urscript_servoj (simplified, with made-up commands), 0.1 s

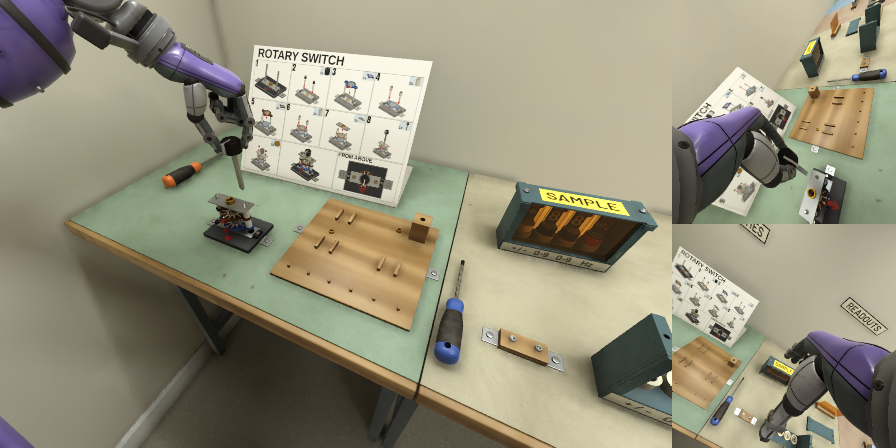R joints 158 28 -65 99 -86 115 -108, 415 -64 425, 0 0 -100, 100 0 0, 96, tips 15 -12 123, 21 106 124, 4 106 125, -13 107 122. L joints 133 80 -83 96 109 -76 -23, 491 366 190, -2 0 -100, -76 65 2, 12, tips 15 -29 124, 17 -67 125, 7 -45 63, -10 -43 56. Torso joints 368. Base. Head 25 42. Camera 180 36 395, 67 31 -67, 42 -91 0
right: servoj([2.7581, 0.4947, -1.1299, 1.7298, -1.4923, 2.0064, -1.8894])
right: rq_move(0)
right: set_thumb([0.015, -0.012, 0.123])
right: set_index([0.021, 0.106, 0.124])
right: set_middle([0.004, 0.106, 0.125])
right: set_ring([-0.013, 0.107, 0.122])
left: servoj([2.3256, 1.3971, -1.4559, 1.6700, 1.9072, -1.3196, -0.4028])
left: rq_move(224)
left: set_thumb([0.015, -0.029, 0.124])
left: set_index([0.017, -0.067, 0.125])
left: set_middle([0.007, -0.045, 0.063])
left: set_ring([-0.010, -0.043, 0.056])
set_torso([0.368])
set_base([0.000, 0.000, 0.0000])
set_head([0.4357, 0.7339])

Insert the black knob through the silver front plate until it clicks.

left: servoj([2.2998, 1.4409, -1.4489, 1.6401, 1.9223, -1.3369, -0.4787])
left: rq_move(255)
left: set_thumb([0.021, -0.064, 0.108])
left: set_index([0.021, -0.032, 0.108])
set_base([0.000, 0.000, -0.0004])
